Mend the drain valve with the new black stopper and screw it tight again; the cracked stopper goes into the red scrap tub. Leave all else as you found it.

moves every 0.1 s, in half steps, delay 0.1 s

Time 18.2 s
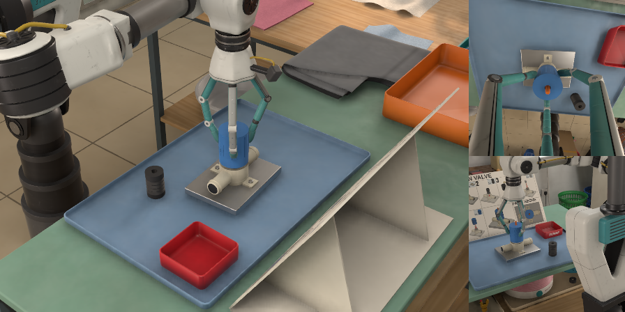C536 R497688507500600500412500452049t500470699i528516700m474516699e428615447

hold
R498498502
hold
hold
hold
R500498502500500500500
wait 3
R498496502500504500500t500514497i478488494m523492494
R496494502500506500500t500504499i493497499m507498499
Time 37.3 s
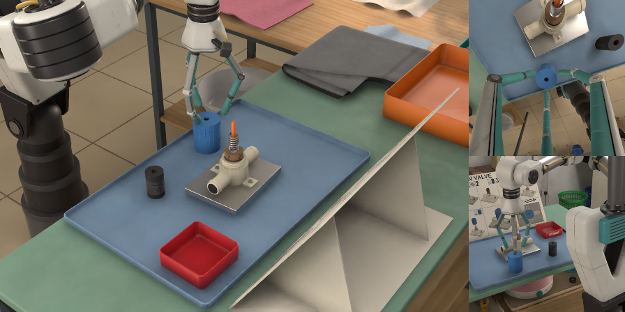C536 R484687534500600500400500498045t500472700i525515700m475514700e436608457

R535420422t500512500i489493500m511494500
R539414414t500504499i495497499m505497499e460474473
R540418410t500511496i486492495m514492495e463476478
R541426412500500500500t500502500i498499500m503499500e465478480
R539450418t500507499i492496498m508496498e475496480
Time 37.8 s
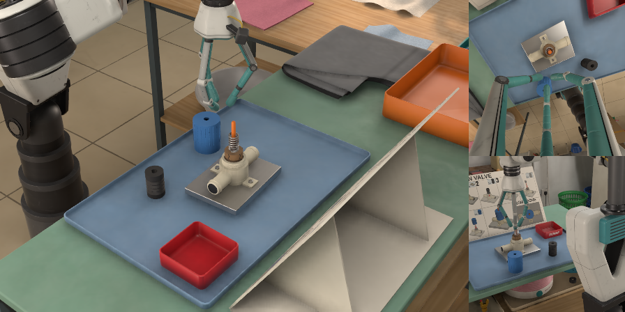C536 R492671517500600500400500498011t500487697i510505697m490506697e428603452

R532478432t500497502i504503502m496502502e483506483
R521512455
R511538477m495502502
R504552494
R500552500
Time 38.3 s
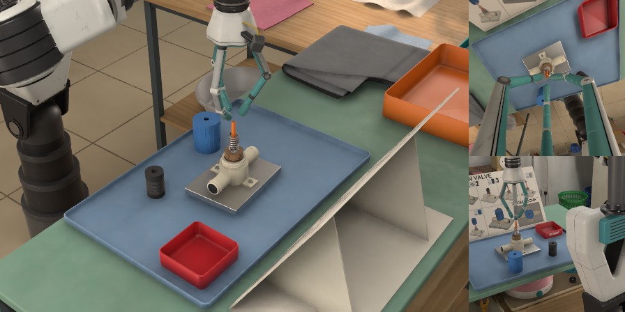C536 R497673507500600500400500498019t500484699i513508699m486508699e426606449

R500540504
R500524504
R500512504
hold
hold
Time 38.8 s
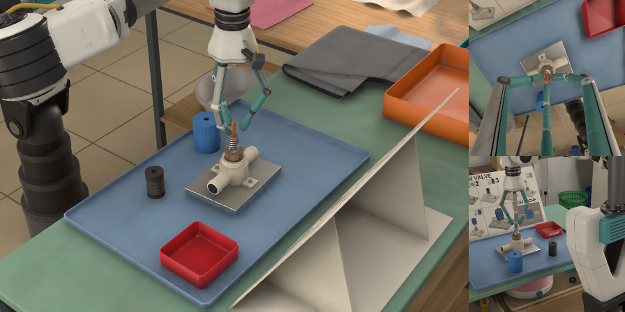C536 R497678507500600500400500498019t500484699i513508699m486508699e427609448

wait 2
Rt500505500i497498500m504498500
hold
Rt500505500m504498500
Rt500505500i497498500m504498500
Rt500505500m504498500
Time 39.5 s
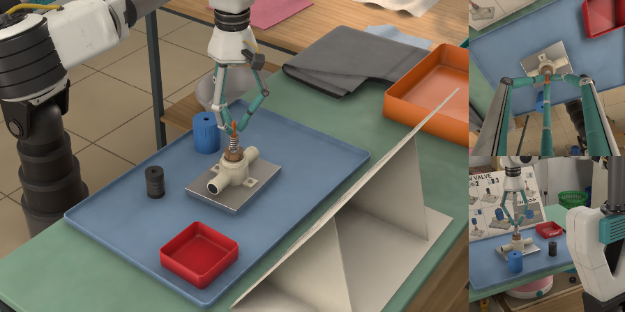C536 R497678507500600500400500498008t500491699i510506699m491505699e427609448

Rt500505500i497498500m504498500
Rt500501500i500499500m501499500
Rt500504498i494496498m506496497
Rt500508497i489494496m511493495
Rt500508497
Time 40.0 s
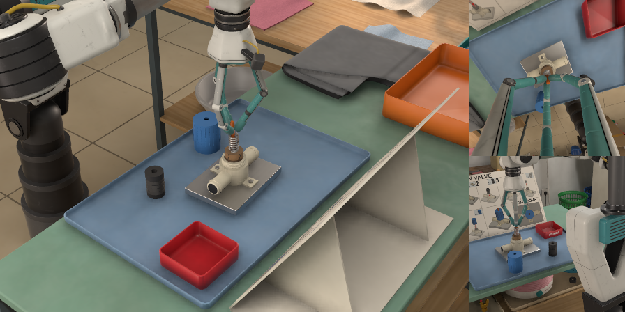C536 R497678507500600500400500498003t500494699i509505699m493504699e427609448

Rm510495496
Ri491494496m510496496
hold
Ri491493496
hold
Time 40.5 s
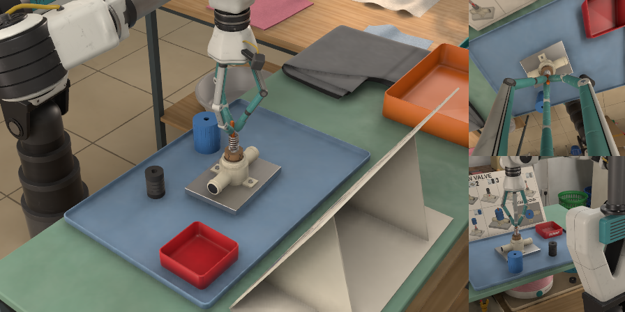C536 R497678507500600500400500498003t500494699i508505699m493503699e427609448

hold
R500484502
R498468502
R500450502e494474506
R498440504
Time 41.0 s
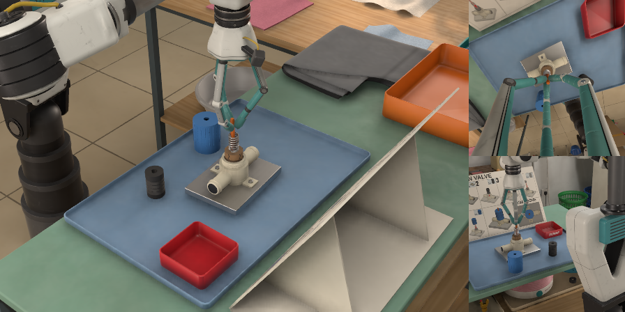C536 R497675507500600500400500498003t500494699i508505699m493503699e427608448

R500434504
R500432504m510497496
R498432504
R494434502
R476450499e482478497
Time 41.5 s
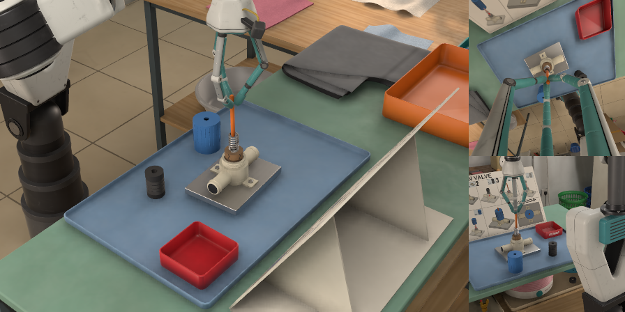C536 R497662507501600500400501498003t500494699i508505699m493504699e426601450

R456474495e469484484
R431506488e448498463
R413530485
R397548480
R389556479
